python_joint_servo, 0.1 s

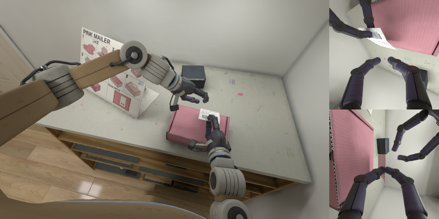R joints 0 4 -55 103 44 -26 -1, 438 -48 157, 93 22 -30, 31 -1 95, 0, tips 0 -5 146, 0 8 146. L joints 61 17 -62 77 -56 -17 31, 501 -2 184, 30 -63 -72, 20 78 -59, 16, tips 0 17 146, 0 -16 147. Torso joints 592. Base. Head 16 53. Camera 87 18 653, 58 17 -80, 27 -96 0
right.servo_j([-0.007, 0.062, -0.957, 1.801, 0.767, -0.447, -0.026])
right.gripper.move(0.000)
right.move_thumb(0.000, -0.005, 0.146)
right.move_index(0.000, 0.008, 0.146)
left.servo_j([1.060, 0.295, -1.076, 1.353, -0.973, -0.303, 0.543])
left.gripper.move(0.016)
left.move_thumb(0.000, 0.017, 0.146)
left.move_index(0.000, -0.016, 0.147)
torso.move(0.592)
base.move(0.000, 0.000, 0.000)
head.move(0.278, 0.927)

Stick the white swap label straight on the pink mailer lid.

right.servo_j([-0.008, 0.061, -0.957, 1.798, 0.768, -0.444, -0.025])
right.move_thumb(0.000, -0.001, 0.144)
right.move_index(0.000, 0.001, 0.144)
head.move(0.276, 0.926)
